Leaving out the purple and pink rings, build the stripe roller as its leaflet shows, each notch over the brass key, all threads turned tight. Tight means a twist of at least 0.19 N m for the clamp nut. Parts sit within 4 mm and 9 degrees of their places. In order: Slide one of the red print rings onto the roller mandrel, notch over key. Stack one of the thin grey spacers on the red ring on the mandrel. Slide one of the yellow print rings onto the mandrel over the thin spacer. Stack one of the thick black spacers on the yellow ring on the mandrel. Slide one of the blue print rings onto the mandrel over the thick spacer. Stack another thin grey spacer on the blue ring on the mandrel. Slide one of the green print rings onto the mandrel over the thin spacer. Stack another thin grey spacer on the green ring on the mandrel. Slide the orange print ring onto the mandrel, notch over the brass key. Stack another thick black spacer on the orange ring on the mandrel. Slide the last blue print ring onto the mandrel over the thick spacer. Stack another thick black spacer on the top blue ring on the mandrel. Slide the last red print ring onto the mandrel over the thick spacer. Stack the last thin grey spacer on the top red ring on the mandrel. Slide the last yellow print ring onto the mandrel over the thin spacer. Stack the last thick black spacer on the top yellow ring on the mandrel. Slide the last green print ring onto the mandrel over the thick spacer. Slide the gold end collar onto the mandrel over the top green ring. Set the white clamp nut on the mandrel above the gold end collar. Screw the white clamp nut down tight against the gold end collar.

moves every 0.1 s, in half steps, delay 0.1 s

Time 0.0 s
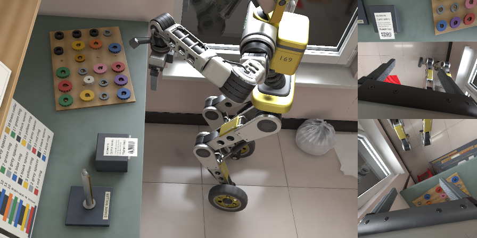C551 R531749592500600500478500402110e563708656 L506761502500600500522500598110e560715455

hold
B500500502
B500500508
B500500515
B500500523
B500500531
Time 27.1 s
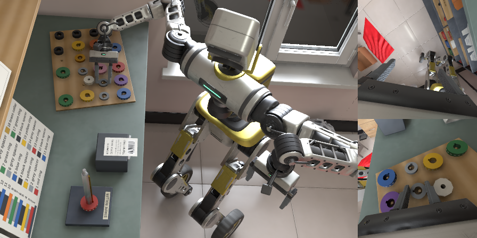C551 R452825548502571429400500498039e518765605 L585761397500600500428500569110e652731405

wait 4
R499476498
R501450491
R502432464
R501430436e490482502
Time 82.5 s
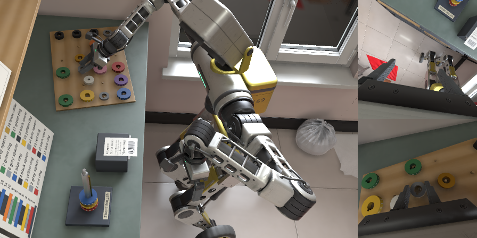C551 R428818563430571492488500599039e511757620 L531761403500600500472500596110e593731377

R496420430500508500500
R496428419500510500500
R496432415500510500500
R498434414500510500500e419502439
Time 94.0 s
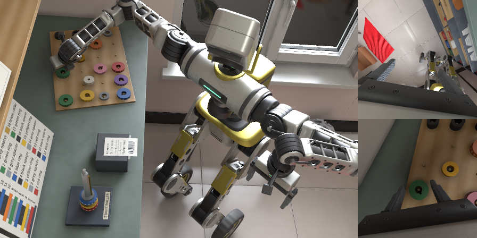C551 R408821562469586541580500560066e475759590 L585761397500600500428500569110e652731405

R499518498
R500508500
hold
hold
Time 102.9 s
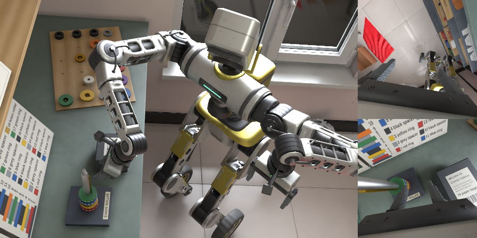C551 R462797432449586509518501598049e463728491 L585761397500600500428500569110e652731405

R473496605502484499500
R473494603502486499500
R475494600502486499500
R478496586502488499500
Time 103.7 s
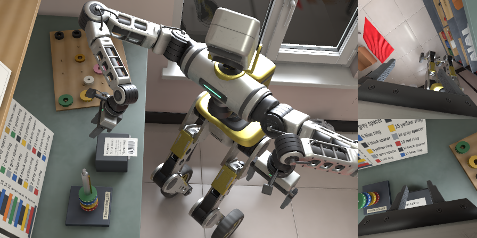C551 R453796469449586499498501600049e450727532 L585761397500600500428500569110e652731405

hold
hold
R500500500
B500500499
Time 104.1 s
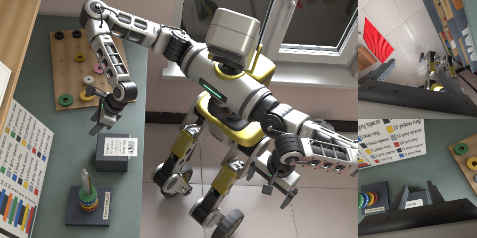C551 R452796471449586498498501600049e450727534 L585761397500600500428500569110e652731405

B500500492
B500500479
R499500503 B500500464
L498500501 B500500451
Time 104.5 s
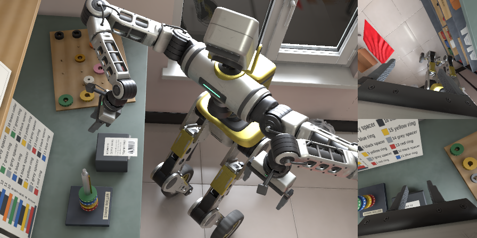C551 R451795475449586501502500600049e451727537 L581761396500600500431500572110e649731403

B500500440
L498500501 B500500432
B500500427
R499500503 B500500426
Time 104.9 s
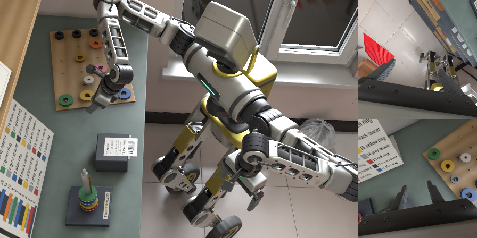C551 R448796498450586510520500598049e459727557 L561761396500600500445500584110e631731391

B500500428
R500500500 B500500433
Re501492493 B500500441
B500500451
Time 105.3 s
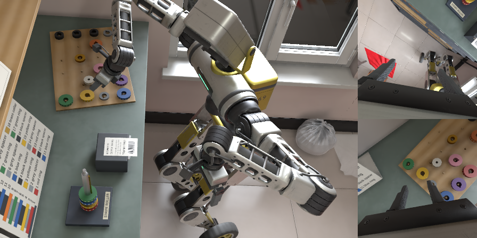C551 R450796526453586521542500591049e476727583 L537761401500600500465500594110e601731379

B500500464
R501500497 B500500479
hold
L501500497
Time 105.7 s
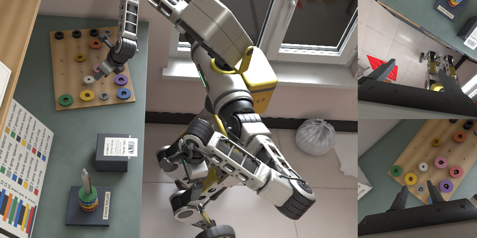C551 R452796534455586524548501588049e482726589 L530761403500600500472500596110e592731377

R499500498
hold
hold
hold
R500522500
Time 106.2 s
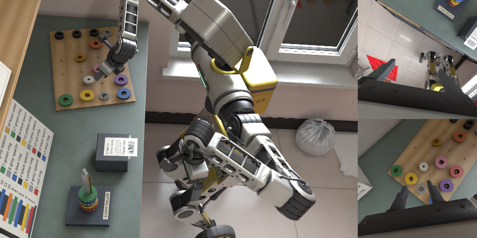C551 R452796533455586524548500588049e482726589 L530761403500600500472500596110e592731377

R500546500
R500562500
R500566500
R500558500
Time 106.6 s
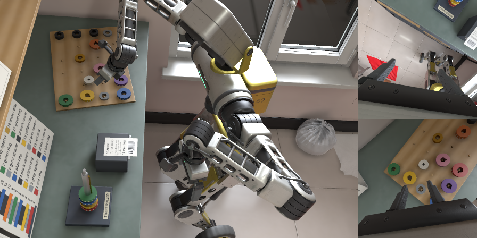C551 R452804533455586524548500588049e480730587 L530761403500600500472500596110e592731377

R500546500
R502530499500500500500e491526495
R502520499e494524502
R500512500
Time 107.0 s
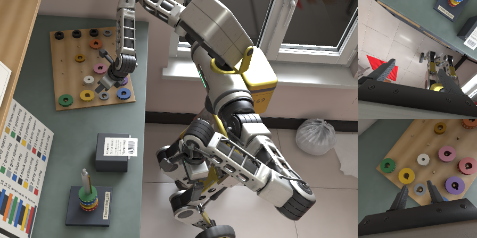C551 R452814533455586525548500588049e477737585 L530761403500600500472500596110e592731377

R498506501
hold
hold
R501516502
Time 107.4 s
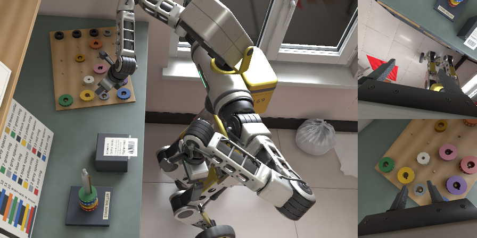C551 R452816533455586524548500588049e477738585 L530761403500600500472500596110e592731377

R503532501
R503540501
R502538499e493532494
R500528500e496530495
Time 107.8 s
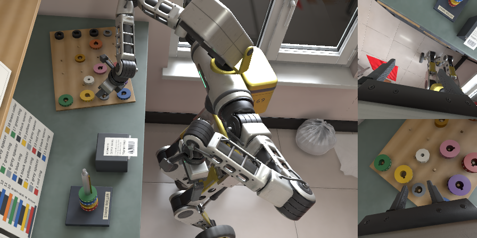C551 R453821534455586525548500588049e476741584 L530761403500600500472500596110e592731377

R500518500e499526503
R500508500500500500500
hold
hold
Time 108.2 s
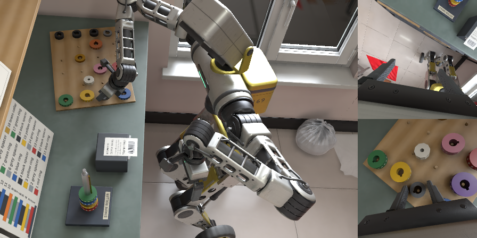C551 R453825534455586525548500588049e475746585 L530761403500600500472500596110e592731377

R500500500500500500460
R500500500500500500460
R500500500500500500461
hold
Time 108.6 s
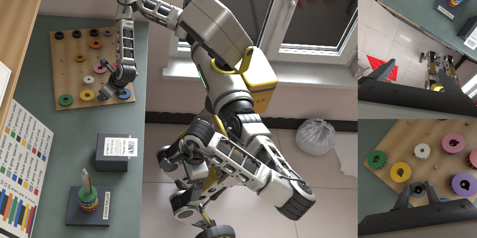C551 R453825534455586525548500588038e475746585 L530761403500600500472500596110e592731377

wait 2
R499474498
R497446493500496500500
R489422479500484500500
R481412465500472500500e511454506
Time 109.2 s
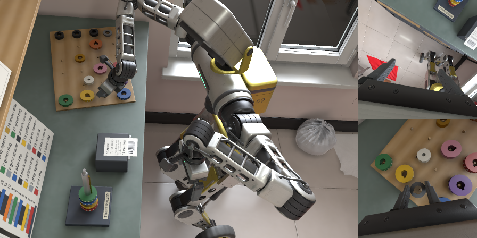C551 R452818532454586524546500589038e476744586 L530761403500600500472500596110e592731377

R475414456500464500500e512452502
R472424451500462500500
R472432449500462500500
R474436450500460500500
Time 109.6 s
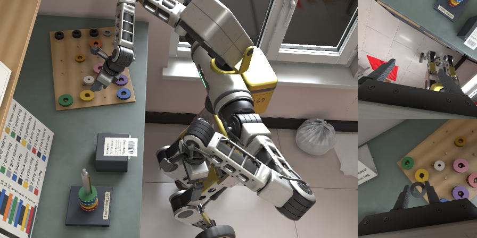C551 R447801523450586511521500598038e478734586 L530761403500600500472500596110e592731377

R474438450501460502500
R472436451501460502500
R472436449500460500500
R474436450500460500500e504476489
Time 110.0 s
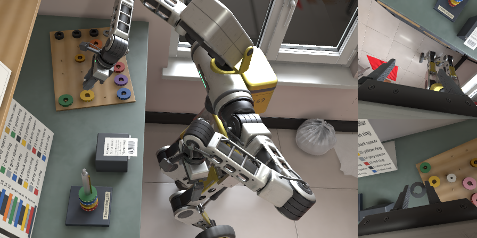C551 R441787512449586497492499600038e479730585 L530761403500600500472500596110e592731377

R474438450500462500500e503476486
R474438450500462500500
R473440446498460501500
R472444445498460501500
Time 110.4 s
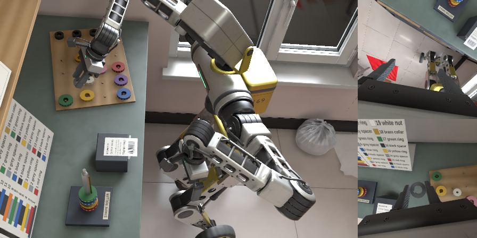C551 R435772500453586480461500592038e479725581 L530761403500600500472500596110e592731377

R470452441500460500500
R469460439500462500500
R468480440500468500500
R469496444501474502500
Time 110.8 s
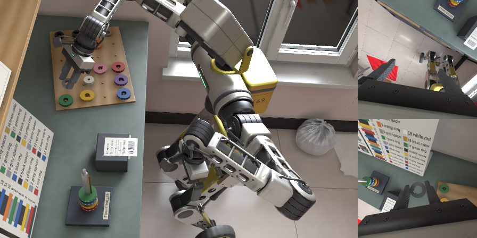C551 R429764489459586469440500580038e477724575 L530761403500600500472500596110e592731377

R477506456501482502500
R486504471498490501500
R494502487498496501500
hold
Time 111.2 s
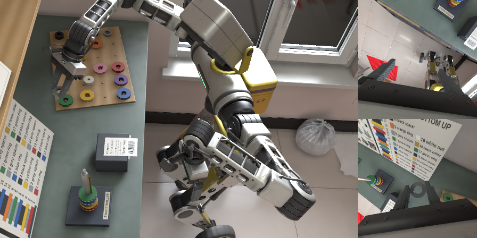C551 R425765480463586464431500572038e473726566 L530761403500600500472500596110e592731377

hold
hold
B500500501
B500500508
B500500520
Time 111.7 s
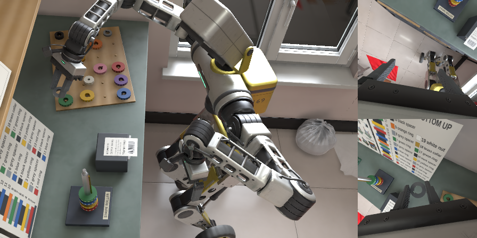C551 R425765480463586464431500572038e473726566 L530761403500600500472500596110e592731377

R499500498 L502500499 B500500535
R500500496 B500500549
B500500560
L502500499 B500500568
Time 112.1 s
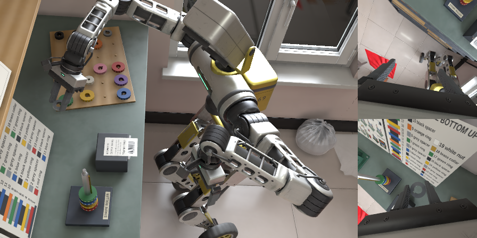C551 R428765463467586460423500564038e468726556 L542761399500600500461500592110e604731379

L502500499 B500500573
B500500575
B500500573
B500500567
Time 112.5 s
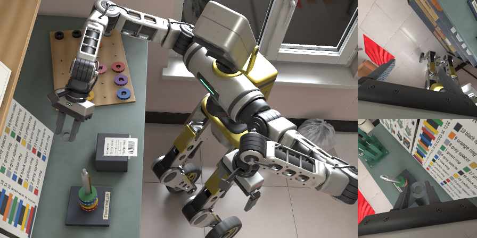C551 R440765434476586454411500546038e459726534 L565761396500600500442500582110e629732389

B500500559
B500500549
B500500537
L498500501 B500500522
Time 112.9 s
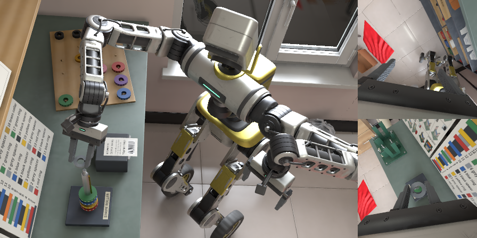C551 R454765412485586451404500529038e455726510 L584761397500600500429500570110e651732404

R499500503
R497500503 L497500499
hold
L500500500
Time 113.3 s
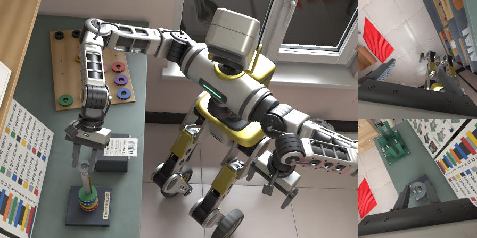C551 R455765411485586451404500528038e454726509 L585761397500600500428500569110e652731405

hold
hold
R500518500
R499538498
R497544499
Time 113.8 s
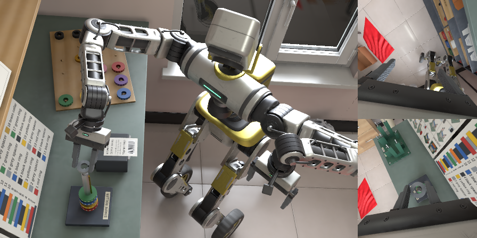C551 R455766411486586451404500528038e454727509 L585761397500600500428500569110e652731405

R497536499
R500532500
R502528499
R500524500
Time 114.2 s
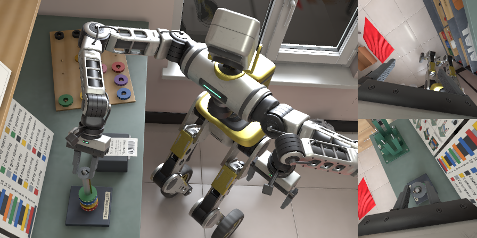C551 R455774411485586450404500528038e453730509 L585761397500600500428500569110e652731405

R500518500
hold
hold
hold
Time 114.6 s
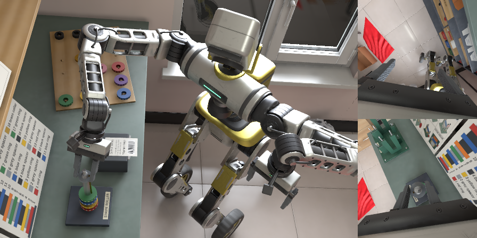C551 R455778411485586450404500528038e452732509 L585761397500600500428500569110e652731405

R500522500
R500548500
R500574500
R500584500
